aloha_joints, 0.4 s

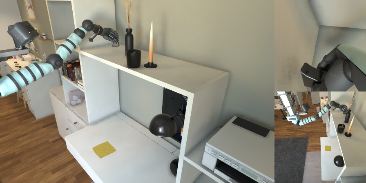R joints -5 96 39 23 -68 -84, 821 -13 778, 58 -59 -56, 73 68 3, 22, tips 15 25 124, 22 61 126, 5 62 126, -11 55 122, -30 56 109. Torso joints 343. Base. Camera -12 -1134 1056, 61 65 -45, 73 -68 0
[-0.092, 1.671, 0.674, 0.410, -1.194, -1.469, 0.23, 0.015, 0.025, 0.124, 0.022, 0.061, 0.126, 0.005, 0.062, 0.126, -0.011, 0.055, 0.122, -0.030, 0.056, 0.109, 0.343, 0.000, 0.000, 0.000]

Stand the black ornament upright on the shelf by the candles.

[-0.070, 1.611, 0.709, 0.245, -1.216, -1.358, 0.08, 0.018, 0.052, 0.115, 0.020, 0.043, 0.118, 0.005, 0.052, 0.122, -0.012, 0.055, 0.122, -0.030, 0.056, 0.109, 0.343, 0.000, 0.000, 0.000]
